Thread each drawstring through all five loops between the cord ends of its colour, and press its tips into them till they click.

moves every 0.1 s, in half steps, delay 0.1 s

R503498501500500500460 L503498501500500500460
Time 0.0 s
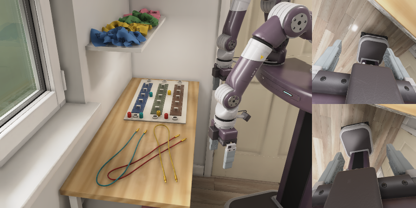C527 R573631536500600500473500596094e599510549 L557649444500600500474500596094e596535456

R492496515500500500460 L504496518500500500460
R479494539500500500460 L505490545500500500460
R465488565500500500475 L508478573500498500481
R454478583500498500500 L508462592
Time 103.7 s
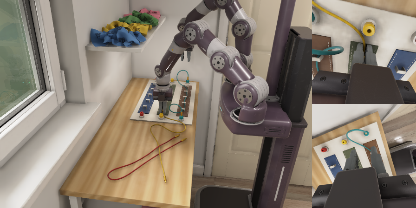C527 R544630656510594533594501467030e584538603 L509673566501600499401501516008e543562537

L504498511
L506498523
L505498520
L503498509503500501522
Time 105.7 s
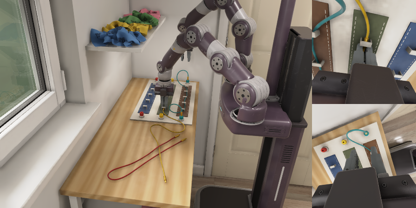C527 R544630656510594533594501467030e584538603 L511673580501600499401501516008e545567544

L503498501
L507496527
L511496551
L508498542
L504498518502500499510
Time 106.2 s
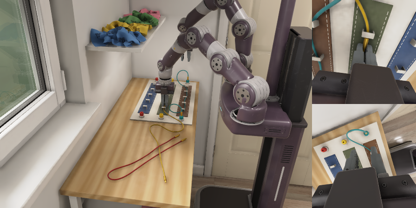C527 R544630656510594533594501467030e584538603 L512673586501600499401501516008e546570547

L501498502503500501506
L501500496
hold
L500498494
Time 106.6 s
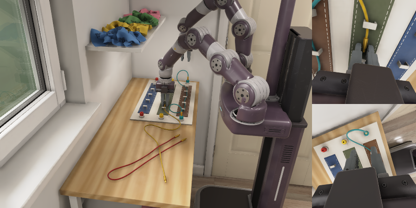C527 R544630656510594533594501467030e584538603 L512673588500600500401500516014e547571548

L496498470
L492498446
L493498456
L499498479500500500486
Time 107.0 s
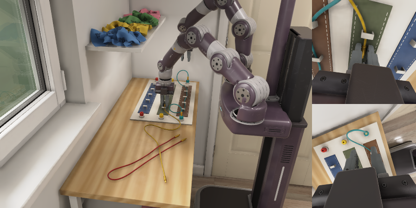C527 R544630656510594532594501467030e584538603 L511673582500600500401500516014e546568545

hold
L503498503
L506498530
L511496551
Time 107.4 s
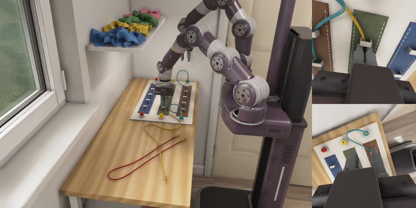C527 R544630656510594533594501467030e584538603 L511673580500600500401500516008e545567544

L510498541
L504498518500500500522
hold
hold
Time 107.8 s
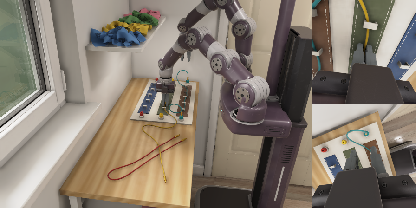C527 R544630656510594533594501467030e584538603 L512673589500600499401500516008e547571548

hold
hold
hold
L501468497
L499438490500502500504
